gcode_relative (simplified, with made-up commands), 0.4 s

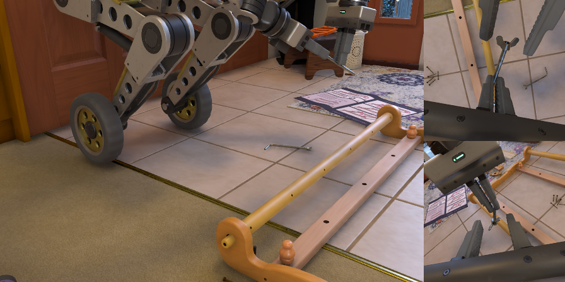R 456 90 348, 33 79 -52, 87 -46 -14, 40. L 481 153 318, -3 -24 -97, -93 35 -6, 5. Camera 962 -801 535, -64 67 -38, 73 68 -3

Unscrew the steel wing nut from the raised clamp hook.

T1 G91 G1 X0.0 Y0.6 Z0.2 A8.0 B39.8 C-23.3 S40.0
T2 G91 G1 X-1.5 Y0.2 Z-0.5 A-2.7 B-5.9 C4.2 S0.0
